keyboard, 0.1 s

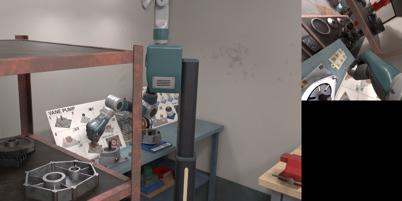R -263 583 1538, -24 97 10, -54 -5 -84, 0, tips 15 41 124, 17 54 126, 6 44 64, -10 41 57, -21 40 52. Base. Camera 706, 1 23 97, 100 -3 0

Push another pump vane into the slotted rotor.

> d10 r1 w15 k1 q3 l1
